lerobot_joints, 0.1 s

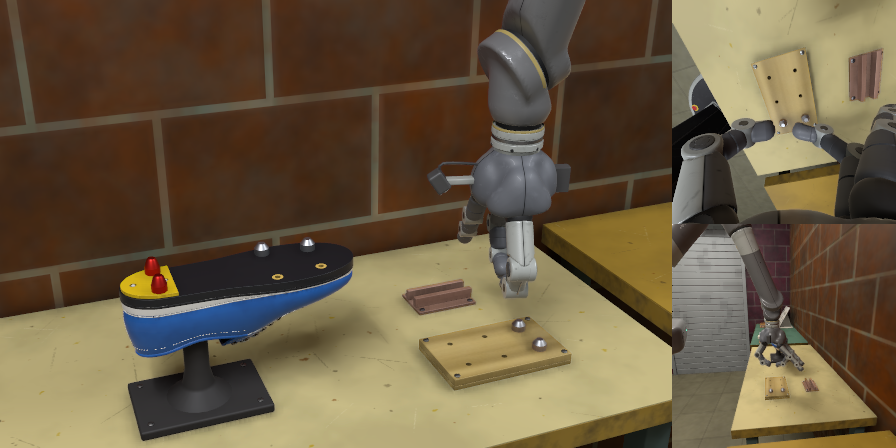R joints -4 32 -7 125 4 27 19, 486 -19 115, 0 1 -100, 78 -62 0, 21, tips 0 -23 158, 30 122 160, 0 21 160, -30 124 157. Torso joints 827. Base. Camera -113 767 626, 70 -59 -41, -65 -76 -1
{"j1.pos": -3.8, "j2.pos": 32.4, "j3.pos": -7.3, "j4.pos": 125.2, "j5.pos": 4.1, "j6.pos": 26.7, "j7.pos": 19.4, "grip.pos": 14, "thumb_x.pos": 0.0, "thumb_y.pos": -23.2, "thumb_z.pos": 157.9, "index_x.pos": 30.3, "index_y.pos": 121.5, "index_z.pos": 159.9, "middle_x.pos": 0.0, "middle_y.pos": 20.8, "middle_z.pos": 159.8, "ring_x.pos": -30.3, "ring_y.pos": 124.2, "ring_z.pos": 157.0, "t1.pos": 826.8, "forward.pos": 0.0, "left.pos": 0.0, "turn_left.pos": 0.0}

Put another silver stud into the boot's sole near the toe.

{"j1.pos": 1.1, "j2.pos": 35.9, "j3.pos": -6.1, "j4.pos": 127.8, "j5.pos": 7.4, "j6.pos": 19.2, "j7.pos": 18.4, "grip.pos": 14, "thumb_x.pos": 0.0, "thumb_y.pos": -23.0, "thumb_z.pos": 157.9, "index_x.pos": 30.3, "index_y.pos": 125.5, "index_z.pos": 155.9, "middle_x.pos": 0.0, "middle_y.pos": 20.9, "middle_z.pos": 159.7, "ring_x.pos": -30.3, "ring_y.pos": 124.3, "ring_z.pos": 156.9, "t1.pos": 826.7, "forward.pos": 0.1, "left.pos": 0.0, "turn_left.pos": 0.0}
